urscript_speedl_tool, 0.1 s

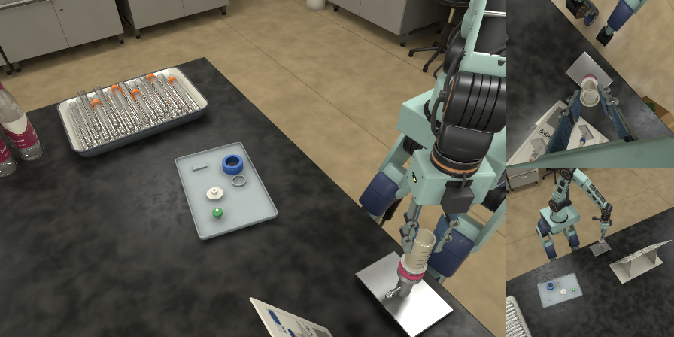R 262 571 407, 0 100 0, 100 0 -1, 37. Base. Camera 763, -4 69 72, 100 5 0

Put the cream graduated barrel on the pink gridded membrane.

speedl(in_tool([-0.004, 0.004, 0.018, 0.00, 0.00, 0.00]), a=5)
rq_move(204)
set_base([0.000, 0.000, 0.00])
